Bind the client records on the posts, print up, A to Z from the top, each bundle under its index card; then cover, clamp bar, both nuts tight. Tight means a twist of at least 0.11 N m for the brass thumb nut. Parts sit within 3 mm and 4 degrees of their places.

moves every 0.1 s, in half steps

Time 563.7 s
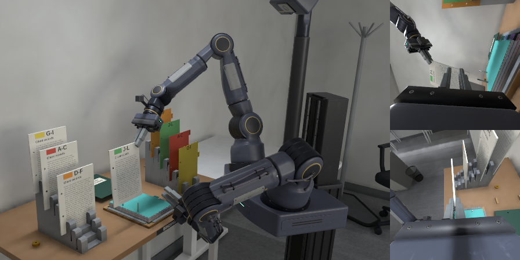C515 R450609591468570436418513556003e528520647 L477651585425457550464590524018e511621502

R497476539478500469500 L478450462519500528500
R494478533479500470500 L476450458519500528500
R494478533478500469500 L477452457519500528500
R494476530478500469500 L483460466515500523500
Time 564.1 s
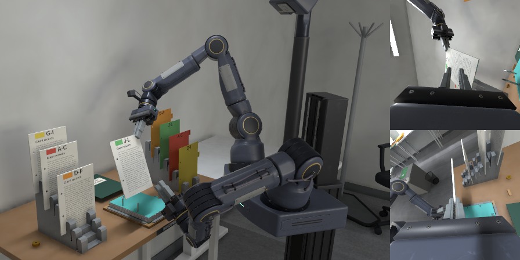C515 R449605598482566427423537552003e523522648 L472642578435438544449579535018e512620499

R494476530479500470500 L489474477511500515500
R494476530479500470500 L497486488506498509500e505506493
R494476530479500470500 L501494496e505506493
R495480524483500476500 Le502504497
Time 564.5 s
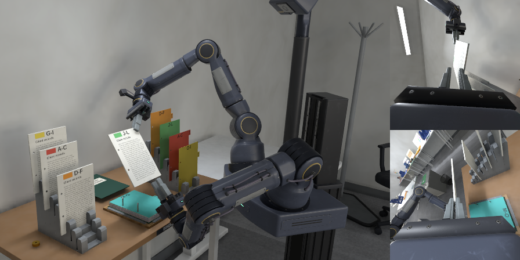C515 R446600606498555416436564543003e514527648 L470637574442429539441570540018e512621498

R498486516487500484500
R501492506
hold
hold
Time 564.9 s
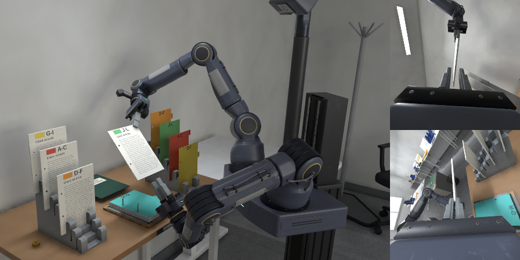C515 R446598608502550413441571539003e512529649 L470637574442429539441570539018e512621498

R503498500
R503498500498500499500
L495492504
L489482509
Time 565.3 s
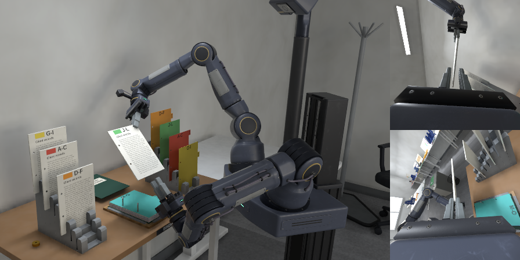C515 R446598608502550413442571539003e511529649 L469636574441429539441571539018e512621498

L482474514
L480470515
L484476513
L489482509
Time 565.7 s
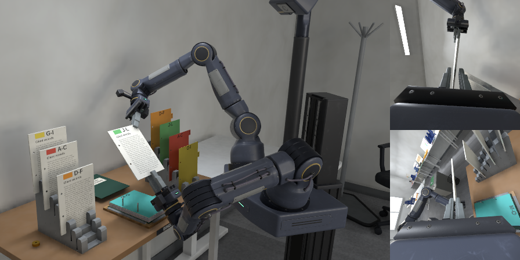C515 R446598608502550413442571539003e511529649 L464631577442429539441570540018e511618500

L495490504
hold
hold
L503498500499498502482
hold
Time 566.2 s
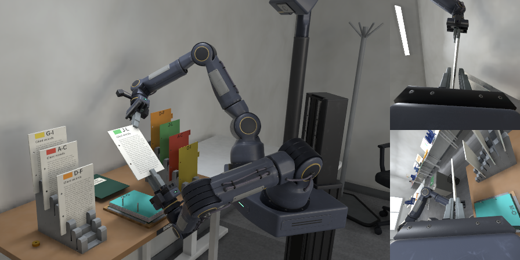C515 R446598608502550413442571539003e511529649 L464630578442429539441570539018e510617500

L503498500500500500500
hold
R503498500500500500515
hold
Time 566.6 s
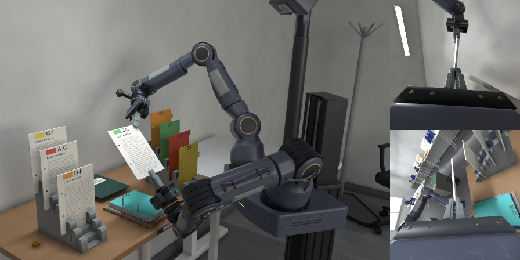C515 R446598608502550413442571539003e511529649 L464630578441429539441571539003e510617500

hold
hold
hold
hold
R504494505 L504502498
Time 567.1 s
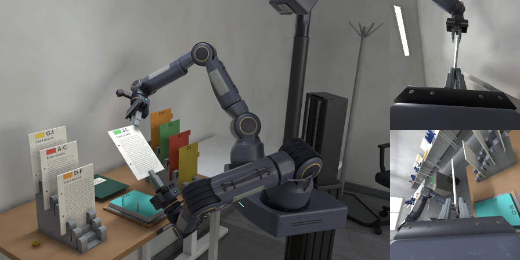C515 R446598608502550413442571539018e511529649 L464630578441429539441571539003e510617500

R503478537502500501500 L513516495498500496500
R505466565504500505500 L523532495494500491500
R512488548512500514500 L521536505488500482500
R520524514523498523500 L514536518483500473500
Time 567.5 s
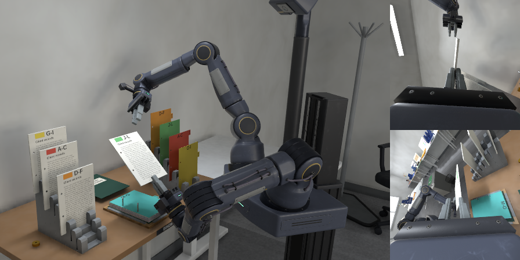C515 R446595618499553415439566542018e515527651 L467636578436436543447577535003e512618498

R524542490527496527500 L511534523479500470500
R525546489527496527500 L510536524478502469500
R523546489526498529500 L509536526479502468500
R524548487526498529500 L512536528479500468500
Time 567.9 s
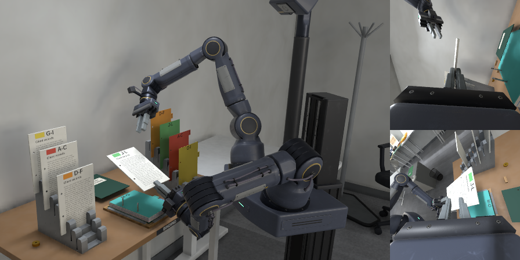C515 R451605616489568427426543551018e524523651 L468644583424461551467592522003e511613496

R524546487527498527500 L515540530478500469500
R523544489527498527500 L516546533478500469500
R521542491527498527500 L519554538480500469500
R521542491526498526500 L523558543482502470500
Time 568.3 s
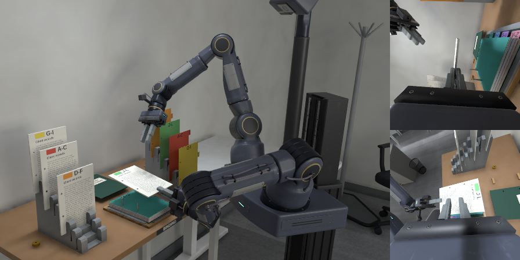C515 R455614614477576439419520556018e531520651 L471653589418485555488599508003e509611500

R519532491521498522500 L519550538485502477500
R513522495516498516500 L513534526489500485500
L508518513494500491500
R504502498
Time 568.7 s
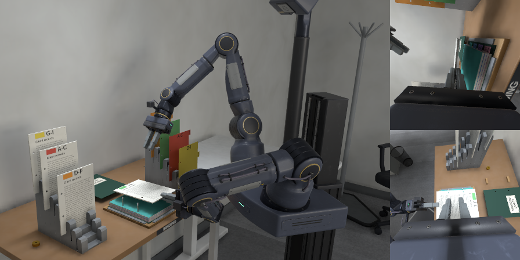C515 R458620613466580450417500556018e534519652 L474663597417505556504600497003e507612505

hold
hold
R498478516496500502496 L497498493
R494454535494500505500 L492498487
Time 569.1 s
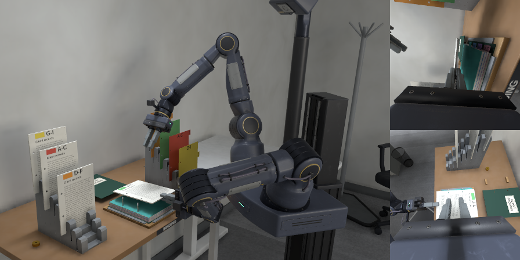C515 R457617615465578449417500556018e535519652 L474663596417506556505600497003e507611504

R492434553491500506500 L490498483499498502500
R492426563488500506506 L491496481
R495430575488500506500 L492496484
R505444582489500505500 L494498491
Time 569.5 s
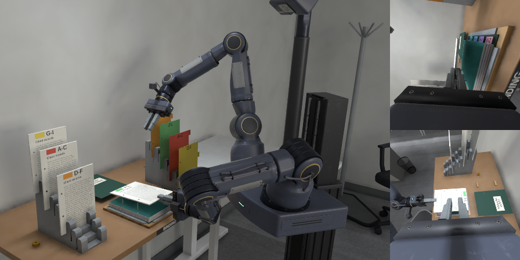C515 R456603630462573443417501556014e543518655 L471663593417506555505600496003e508609502

R517464590493500503500 L497500493
R526480597498500503500 L501502496
R536492597499500502500 L501504498
R543498595 L503508500
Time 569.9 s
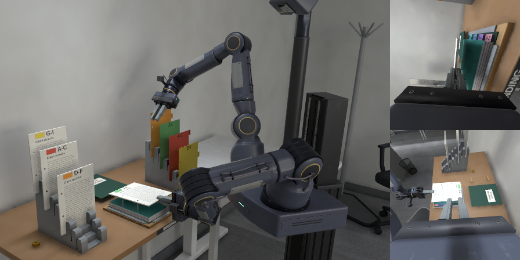C515 R462599651461571441417501556014e546518656 L471664592417506555504600496003e508609502

R550500592 L503508500
R555500591 L501508498
R558498588 L501506498
R561498587 L501504498
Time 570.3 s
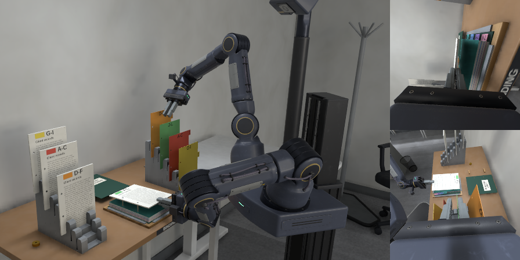C515 R473599671461571441417501556014e544519656 L471666592417506555505600496003e508611502

R561500583
R561500580
R548498564 L503498500
R533498543
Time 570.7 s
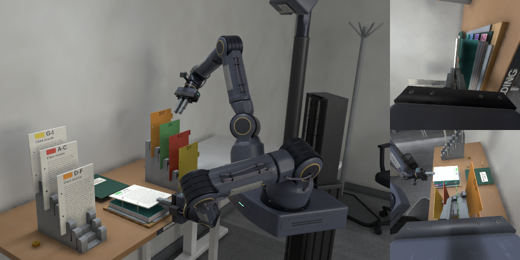C515 R484599686461571441417501556014e537521658 L471666592417506555505600496003e508611502

R518500520
hold
hold
hold
R503512500 L503504500
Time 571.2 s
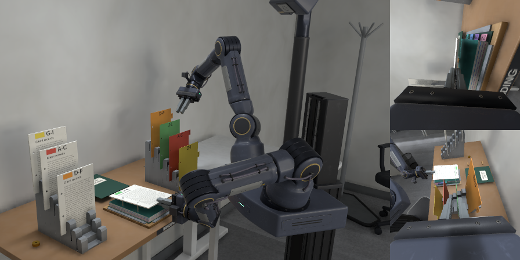C515 R485600688461571441417502556014e536522659 L471666592417506555505600496003e508611502

R503528500 L503510500
R500542500 L501516498
R500546500 L501518498
R503538500502500501500 L501514498
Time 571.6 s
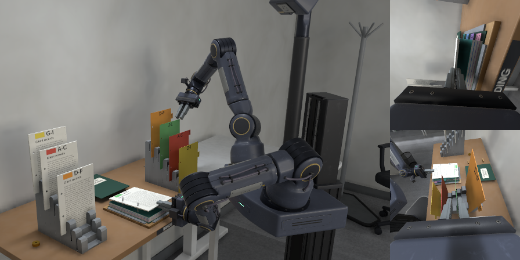C515 R485608688461571441417502556014e530524661 L471670592417506555504600496003e508614503

R503528500 L503508500
R503512500 L503504500
R503502500
hold
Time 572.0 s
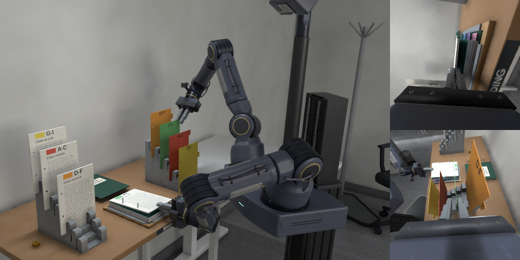C515 R485612689461571441417501556014e528525662 L471671592417506555505600496003e509615504

R504498498500500500486 L501498498502500501514
L501498498502498501506
hold
L503496500500500500500
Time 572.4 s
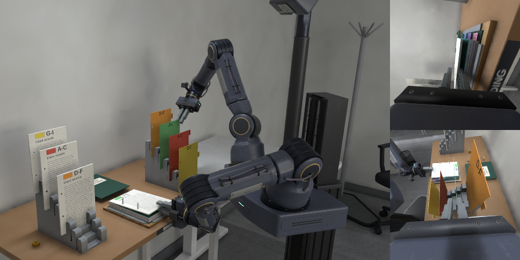C515 R485612689461571441417501556003e528525662 L471671592416505555504600497017e509615504

hold
hold
R501496498 L504500498
R501480498 L512498497
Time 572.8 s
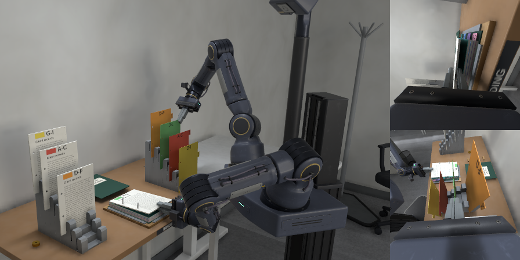C515 R485611689461571441417501556000e529525662 L471671592417506555505600497009e509615504

R502462497 L522496496
R499446492 L535494496502500501500
R488440479 L541490495502500504500
R469458451 L529476494508500513500
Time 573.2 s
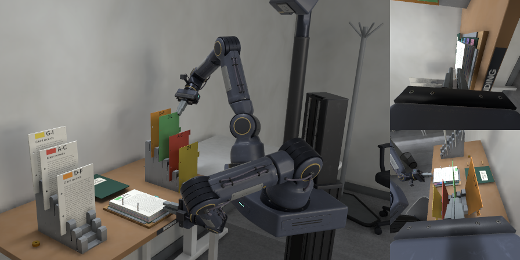C515 R483601686461571441417501556000e535522659 L478670591416503555502600498009e509617503

R451480424 L513460492515500523510
R442494409499500502500 L505452489519500528500
R442498409 L503450490521502530500
R445498409 L499450487521502530500
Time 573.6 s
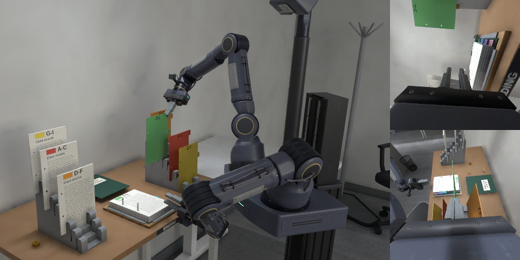C515 R470600666461571441417501556000e543519656 L479660589419478554482598512019e511620502

R446498407 L496450482521500530500
R451496406 L492450477519500528500
R458496404 L488450472519500528500
R463498397498500499500 L483450466521500530500
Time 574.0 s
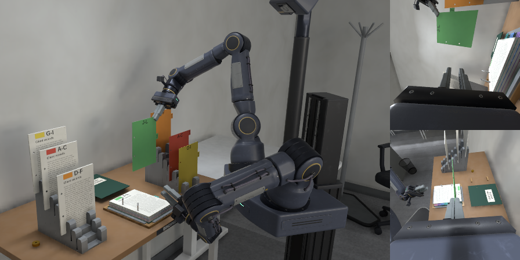C515 R459599646461571441417501556000e545518656 L476649584426454549462589526019e511621500

R468498396498500496500 L481452462521500530500
R472498401492500487500 L479452458518500530500
R476498414483500478500 L479454458517500527500
R478498431478500472500 L482462467515500523500
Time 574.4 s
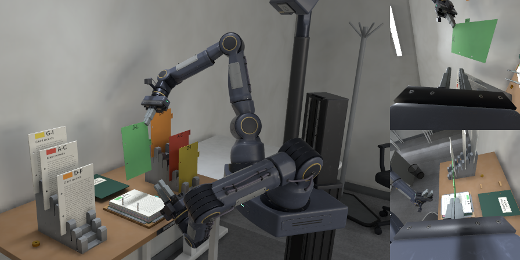C515 R453600626470570435418516555000e539519654 L471639576438434542445575537019e512621498

R486496448478500469500 L489474477511500515500
R487494459478500469500 L497486488506500509500
R490496463479500470500
R488496465479500470500
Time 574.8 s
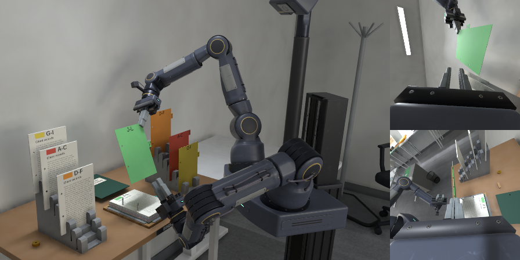C515 R449599617486564424425543551000e527522652 L470637574442429540441570540019e512621498

R490496463478500469500
R488496465478500469500
R488494465479500470500
R491494471483500476500
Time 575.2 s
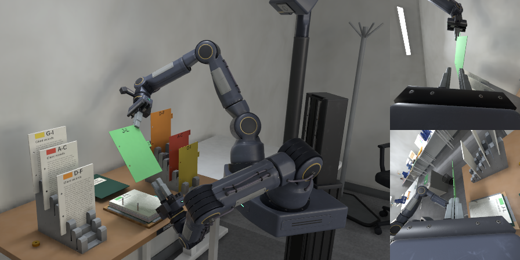C515 R446598610499553415438566542000e515527649 L470637574442429540441570540019e512621498

R495496479487500484500
R500496490493500493500
hold
R503498500
hold
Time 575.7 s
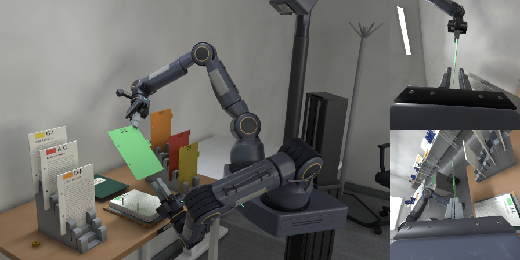C515 R446598608502550413441571539000e511529649 L470637574442429540441570540019e512621498

L500498500
L495490504
L490480507
L482472512
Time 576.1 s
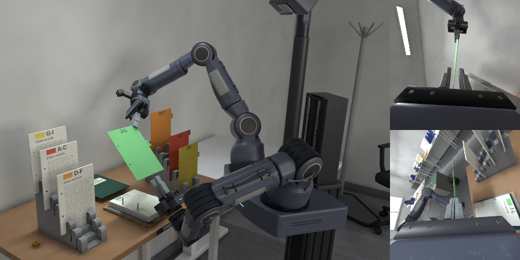C515 R446598608502550413441571539000e511529649 L468635575442429540441570540019e512620499

L480468515
L484474513
L490482507
L495490504
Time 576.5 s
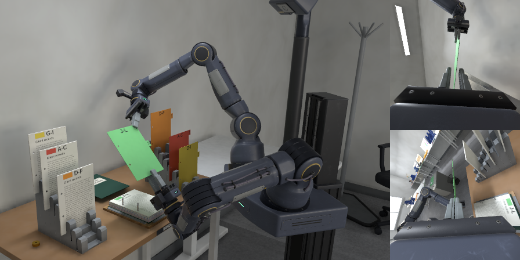C515 R446598608502550413441571539000e511529649 L464630577442429540441570540019e510617500

hold
L503498500
L503498500498500499482
hold
